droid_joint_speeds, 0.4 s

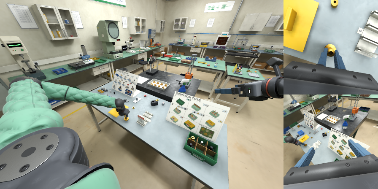R joints 50 29 -25 132 -121 89 16, 673 -60 526, 56 63 -54, 76 -65 4, 110. L joints 84 87 -117 121 -125 51 56, 564 548 61, 30 4 -95, 14 -99 0, 22. Torso joints 782. Base. Camera 134 55 758, 67 47 -57, 57 -82 0

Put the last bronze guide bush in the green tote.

[0.00, 0.00, 0.00, 0.00, 0.00, 0.00, 0.00, 0.00, 0.08, 0.03, 0.22, 0.29, 0.10, 0.34, 0.06, 1.00, 0.000, 0.000, 0.000, 0.000]
